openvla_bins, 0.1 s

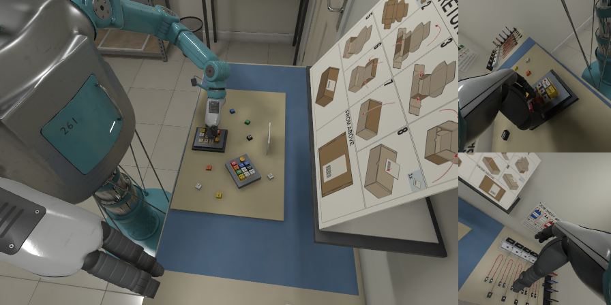R -132 107 281, 3 56 83, 95 25 -20, 96, tips 15 -12 123, 21 106 124, 4 106 125. L -57 -73 998, 3 56 83, 8 -83 56, 8, tips 18 -30 107, 18 -62 109, 7 -43 67. Base. Camera 818, -3 -56 -83

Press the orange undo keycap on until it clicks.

128 128 128 128 128 128 255 128 128 128 128 128 128 128 128 128 128 127 126 128 128 128 18 128 128 128 128 128 128 128 128 129 128 128 128
